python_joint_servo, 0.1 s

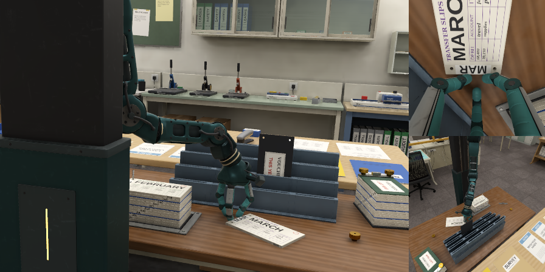R joints 45 0 83 -15 -45 -156, 315 -268 16, 0 0 -100, -47 88 0, 24, tips 0 -20 152, 18 10 153, -17 10 152. Torso joints 783. Base. Camera -815 -430 461, 96 21 -19, 23 -97 4
arm.servo_j([0.792, -0.002, 1.442, -0.268, -0.785, -2.724])
arm.gripper.move(0.024)
arm.move_thumb(0.000, -0.020, 0.152)
arm.move_index(0.018, 0.010, 0.153)
arm.move_middle(-0.017, 0.010, 0.152)
torso.move(0.783)
base.move(0.000, 0.000, 0.000)

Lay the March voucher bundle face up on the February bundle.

arm.servo_j([0.808, 0.012, 1.426, -0.274, -0.784, -2.715])
arm.move_index(0.018, 0.010, 0.152)
arm.move_middle(-0.017, 0.011, 0.152)
